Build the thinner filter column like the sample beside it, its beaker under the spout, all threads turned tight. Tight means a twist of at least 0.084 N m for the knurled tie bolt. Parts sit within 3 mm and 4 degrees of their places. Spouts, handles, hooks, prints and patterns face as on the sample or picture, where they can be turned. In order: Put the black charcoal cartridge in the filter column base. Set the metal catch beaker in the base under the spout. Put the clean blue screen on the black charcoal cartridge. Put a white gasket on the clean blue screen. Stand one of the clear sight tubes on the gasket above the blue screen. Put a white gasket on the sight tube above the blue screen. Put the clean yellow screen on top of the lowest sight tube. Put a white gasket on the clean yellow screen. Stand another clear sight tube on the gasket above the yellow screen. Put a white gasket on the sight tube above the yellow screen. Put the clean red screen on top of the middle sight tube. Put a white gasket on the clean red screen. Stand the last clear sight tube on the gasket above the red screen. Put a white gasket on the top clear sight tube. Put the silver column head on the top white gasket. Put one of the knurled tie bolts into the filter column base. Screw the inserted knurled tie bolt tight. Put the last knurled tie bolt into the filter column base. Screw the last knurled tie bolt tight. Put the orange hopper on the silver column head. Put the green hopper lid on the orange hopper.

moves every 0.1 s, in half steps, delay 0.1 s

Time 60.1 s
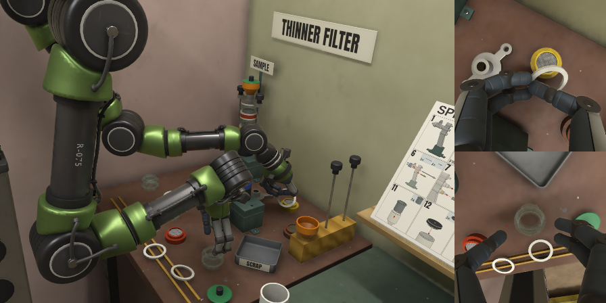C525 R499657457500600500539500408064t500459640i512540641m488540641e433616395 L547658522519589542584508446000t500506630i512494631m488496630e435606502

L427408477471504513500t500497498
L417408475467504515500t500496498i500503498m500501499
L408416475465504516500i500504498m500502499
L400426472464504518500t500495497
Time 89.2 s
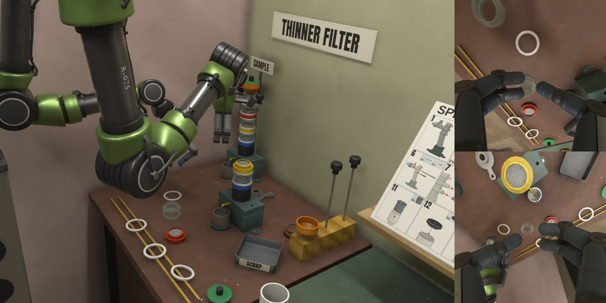C525 R498610502497600500506501400020t500481629i512518631m488518631e459588419 L466644529500600499600500507014t500516630i512485631m488486630e372587490

R400580465501486498500t500504498i500497498m500497498 L453612528503474499500
R398580464501486498500t500501499i500499499m500499499 L466596517502482501500
R399580462501486498500t500503499i500498499m500498499 L480572509
R401580463501486498500t500504498i500497499m500497499 L491544504500494500500
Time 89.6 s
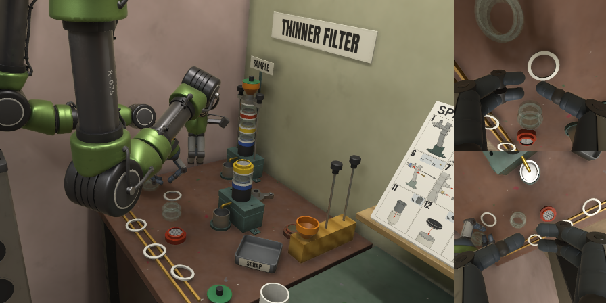C525 R481623497498600500515500401015t500484628i512516630m488516630e450589405 L458662534500600499598500522014t500516630i512485631m488486630e369586487

R402582464500486500500t500504498i500496499m500496499
R404584466500486500500t500499501i500501501m500501501
R404586466500488500500t500497502i500501501m500501501 L498500499
R406588467501488498500t500497502
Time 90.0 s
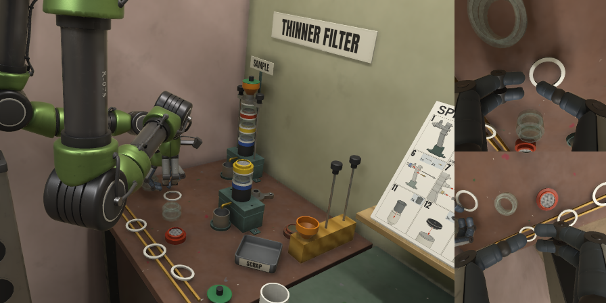C525 R465637491499600500523500403011t500486628i512514630m488514630e446588392 L458666534500600499597500524014t500516630i512485631m488486630e370586487

R410592467501488498500m500500501
R422594471501488498500t500499501
R435594477502490501500
R455582485
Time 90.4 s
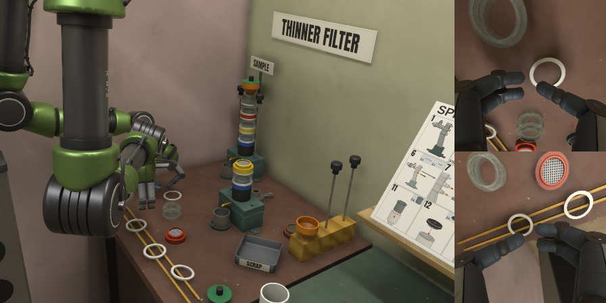C525 R450653486500600500529500404013t500484629i512515630m488515631e449587385 L458666534500600499597500524014t500516630i512485631m488486630e370586487

R474564489
R487538494500498500500
R495518497
hold
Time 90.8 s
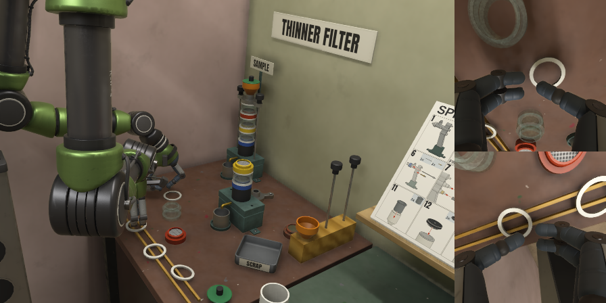C525 R446663485500600500531500405014t500484630i512515630m488515631e450587384 L458666534500600499597500524014t500516630i512485631m488486630e370586487

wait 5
R500500500
hold
hold
L499510502500500504500
L499522502499500509500
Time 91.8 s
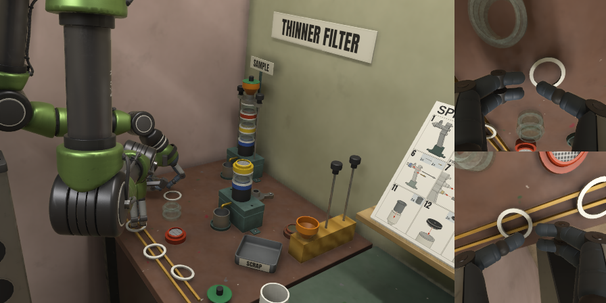C525 R446664485500600500531500405014t500484630i512515630m488515631e450587384 L458666534500600499597500524014t500516630i512485631m488486630e370586487

L499534502498500511500
L499538502498500511500
L500534500
L500526500
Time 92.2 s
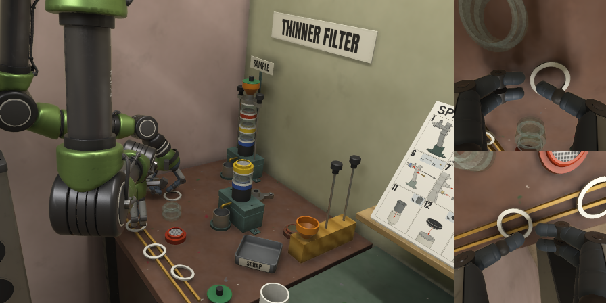C525 R446664485500600500531500405014t500484630i512515630m488515631e450587384 L458671534495600498597506524014t500516630i512485631m488486630e373587489

hold
hold
hold
hold
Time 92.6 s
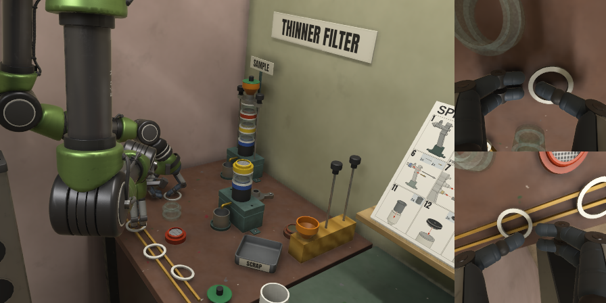C525 R446664485500600500531500405014t500484630i512515630m488515631e450587385 L458674535493600499597507524013t500515629i512485631m488486630e375588490

Lt500496501i500505500m500505500
hold
Lt500496501i500505500m500505500
Lt500496501i500505500m500505500
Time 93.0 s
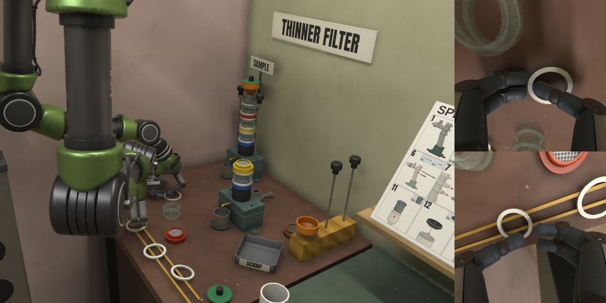C525 R446664485500600500531500405014t500484630i512515630m488515631e450587385 L458674535494600499597507524005t500511629i512489631m488489630e375588490

Lt500496501i500505500m500505500
Lt500496501i500505500m500505500
Lt500499500i500501499m500501499
Lt500498498i500502498m500502498
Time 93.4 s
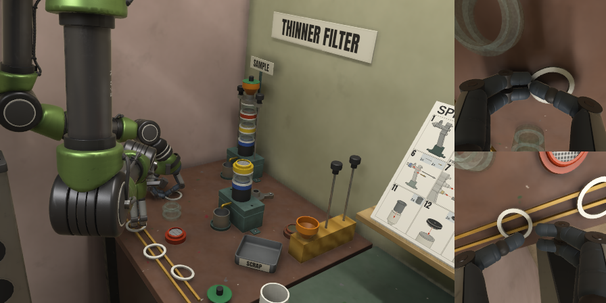C525 R446664485500600500531500405014t500484630i512515630m488515631e450587385 L458674535493600499597507524000t500507629i512493632m488493631e375588490

hold
L497502498t500498499i500503499m500503499
L497496498m500503499
L497488498
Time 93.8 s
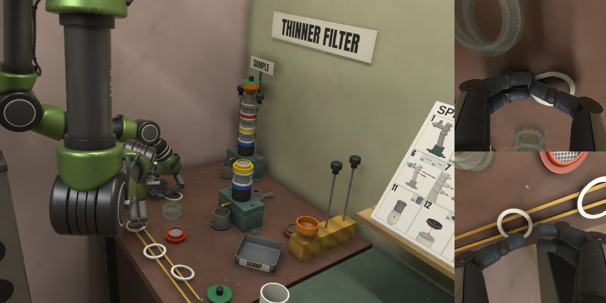C525 R446664485500600500531500405014t500484630i512515630m488515631e450587385 L458674535493600498597507524000t500507628i512493631m488493630e375588490

L499472497
L507452497500502500500
L519430492501506498500t500496498i500503498m500503498
L535412488499512497500m500504498
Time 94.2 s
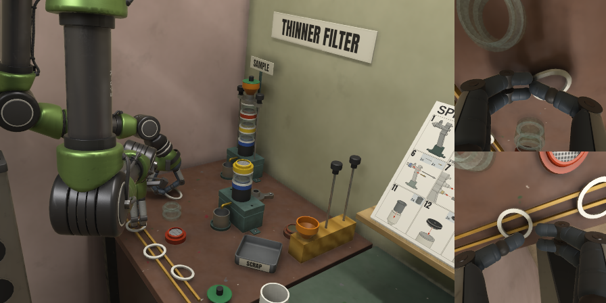C525 R446664485500600500531500405014t500484630i512515630m488515631e450587384 L458669534493600498597507523000t500507629i512494631m488494630e374587489

L551400482499516497500t500495497i500504498
L565396478499520497500
L574396474501522498500
L579398473499522497500
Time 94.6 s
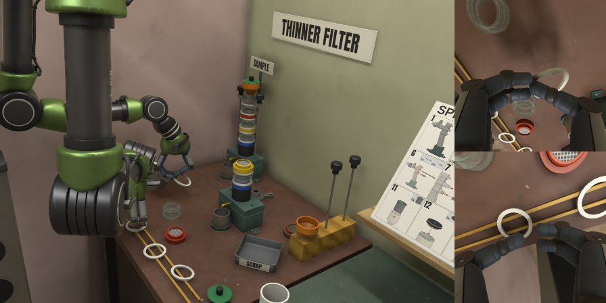C525 R446664485500600500531500405014t500484630i512515630m488515631e450587385 L467653532495600499599505514000t500507629i512494630m488494630e375588491

L580398471499522497500
L581400470499524497500
L583404466499524497500
L585408463499526497500
